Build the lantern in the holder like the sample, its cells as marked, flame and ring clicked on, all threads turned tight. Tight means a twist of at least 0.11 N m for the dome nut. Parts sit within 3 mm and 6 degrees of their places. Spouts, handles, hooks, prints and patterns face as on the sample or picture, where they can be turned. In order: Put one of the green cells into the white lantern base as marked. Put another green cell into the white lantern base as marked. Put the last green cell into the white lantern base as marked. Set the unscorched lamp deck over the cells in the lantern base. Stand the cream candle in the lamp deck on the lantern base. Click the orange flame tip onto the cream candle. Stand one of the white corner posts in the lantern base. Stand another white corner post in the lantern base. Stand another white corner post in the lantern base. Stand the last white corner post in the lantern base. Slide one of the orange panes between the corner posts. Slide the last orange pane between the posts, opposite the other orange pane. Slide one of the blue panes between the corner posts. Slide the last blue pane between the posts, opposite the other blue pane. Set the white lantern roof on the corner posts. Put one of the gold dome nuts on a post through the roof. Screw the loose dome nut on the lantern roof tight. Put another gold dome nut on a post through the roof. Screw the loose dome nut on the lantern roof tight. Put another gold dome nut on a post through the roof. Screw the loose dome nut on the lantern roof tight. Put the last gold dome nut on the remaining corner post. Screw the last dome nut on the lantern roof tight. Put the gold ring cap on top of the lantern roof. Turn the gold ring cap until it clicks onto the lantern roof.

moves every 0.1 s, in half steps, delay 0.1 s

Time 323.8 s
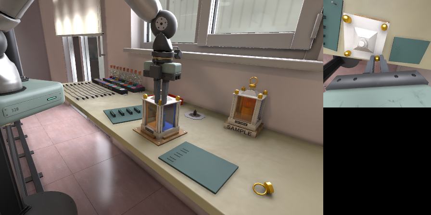C520 R502544386500600500579500439015e430432398

R500502500500610500500
R500502500500610500500
R500500500500610500500e504514540
R500500500500612500500
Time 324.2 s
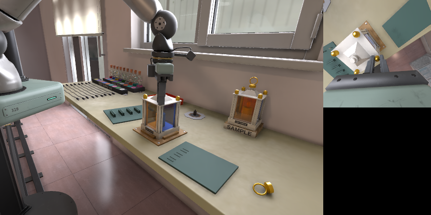C520 R502544386500600500507500400015e430434406

R500502500500610500500
R500502500500610500500
R500502500500610500500e504520540
R500502500500610500500
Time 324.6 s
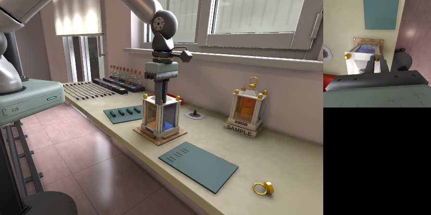C520 R502544386500600500431500428015e431437415

R500502502500612500500
R500502502500612500500
R500502502500610500500e504526538
R502502500500610498500
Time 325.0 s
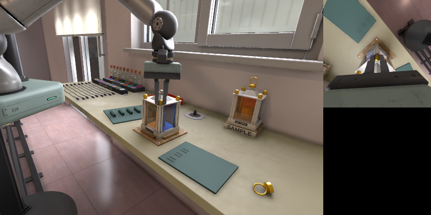C520 R502544386500600500401500514015e432443425

R500502500500610498500
R500502498500610500500e505530534
R500502498500612500500
R500502500500610500500
